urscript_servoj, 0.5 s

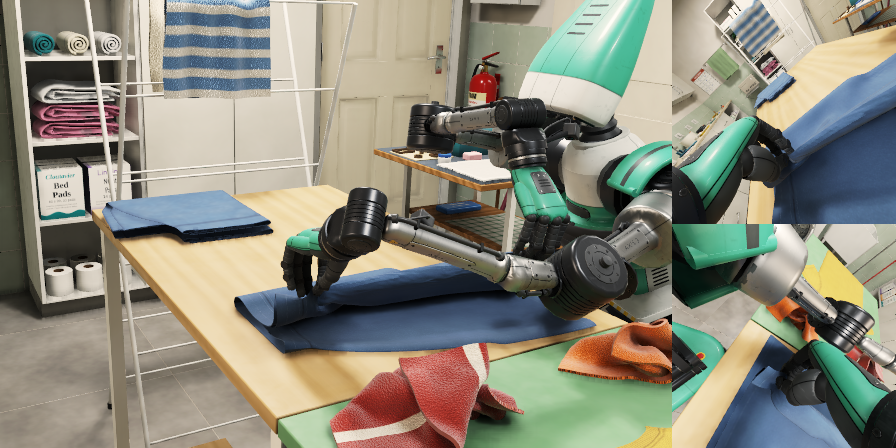R joints 119 -4 -75 95 102 -80 -3, 324 192 98, 7 -24 -97, -24 94 -25, 0, tips 18 49 121, 17 62 127, 4 53 124, -12 51 122, -28 52 109. L joints 91 35 -35 51 100 -91 -65, 685 240 66, 8 -29 -95, -23 93 -30, 0, tips 13 -50 120, 24 -55 125, 4 -58 126, -12 -51 122, -28 -53 109. Torso joints 103. Base. Camera 870 1243 478, -19 -94 -29, -98 19 3
servoj([2.0759, -0.0675, -1.3149, 1.6660, 1.7794, -1.4009, -0.0446]) # right
rq_move(255) # right
set_thumb([0.018, 0.049, 0.121]) # right
set_index([0.017, 0.062, 0.127]) # right
set_middle([0.004, 0.053, 0.124]) # right
set_ring([-0.012, 0.051, 0.122]) # right
set_little([-0.028, 0.052, 0.109]) # right
servoj([1.5844, 0.6139, -0.6142, 0.8873, 1.7474, -1.5915, -1.1420]) # left
rq_move(255) # left
set_thumb([0.013, -0.050, 0.120]) # left
set_index([0.024, -0.055, 0.125]) # left
set_middle([0.004, -0.058, 0.126]) # left
set_ring([-0.012, -0.051, 0.122]) # left
set_little([-0.028, -0.053, 0.109]) # left
set_torso([0.103])
set_base([0.000, 0.000, 0.0000])

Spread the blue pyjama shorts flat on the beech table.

servoj([2.2258, -0.2362, -1.5111, 1.5175, 1.8924, -1.3065, -0.0610]) # right
set_thumb([0.020, 0.075, 0.105]) # right
set_index([0.019, 0.036, 0.116]) # right
set_middle([0.005, 0.046, 0.121]) # right
set_ring([-0.012, 0.051, 0.121]) # right
servoj([1.5517, 0.6014, -0.5706, 0.7749, 1.8187, -1.6396, -1.2988]) # left
set_thumb([0.020, -0.074, 0.105]) # left
set_index([0.020, -0.037, 0.117]) # left
set_middle([0.005, -0.046, 0.120]) # left
set_base([0.000, 0.000, 0.0003])
